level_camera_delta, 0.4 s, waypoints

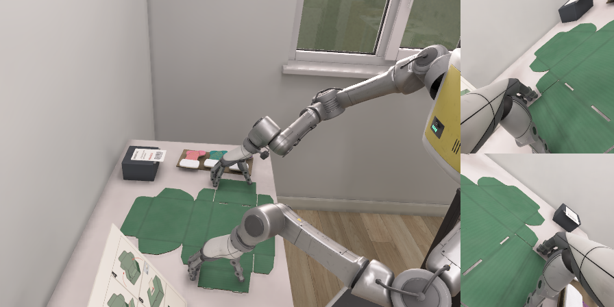R 54 779 1054, 6 100 0, -100 6 3, 104, tips 9 -10 133, 25 112 135, 6 115 135, -11 113 131. L 15 779 655, 6 100 -1, 98 -6 -17, 104, tips 9 10 133, 25 -112 135, 6 -115 135, -11 -113 131. Base. Camera 1598, 3 53 85, 100 -6 0

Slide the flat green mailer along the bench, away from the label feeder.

R557500496500495499500t500500500i500500500m500497501r500500500 L575500500500494498500m501502501 B500500500
